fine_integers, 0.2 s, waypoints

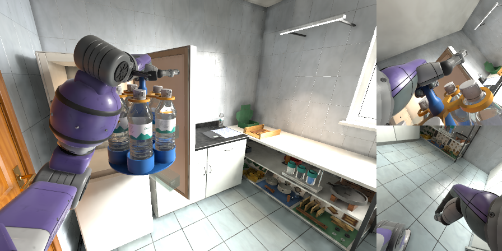R 116 -226 605, -14 24 -96, 95 -25 -20, 0, tips 15 39 123, 17 51 125, 7 44 68, -10 41 61. L 457 426 1463, 67 37 -64, -58 -28 -77, 5, tips 107 -50 64, 19 -33 72, 4 -106 125, -9 -27 62. Base. Head 32 17. Camera 83 51 1481, 81 50 -30, 52 -85 0
11622,-22618,60515,-22785,-17272,-504,0,1469,3892,12341,1730,5060,12537,656,4402,6845,-1042,4088,6093,45740,42631,146322,-19843,12167,-5413,458,10746,-4990,6446,1909,-3267,7160,421,-10629,12527,-850,-2694,6237,0,0,0,5499,2990

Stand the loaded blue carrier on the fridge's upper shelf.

11593,-22693,60507,-22778,-17271,-541,24,1491,4267,12314,1739,4718,12440,655,4403,6899,-1042,4058,6196,45352,42344,147197,-20028,12400,-5027,493,10795,-5034,6399,1853,-3534,7049,426,-10542,12508,-824,-2978,5779,-353,385,310,5514,3023
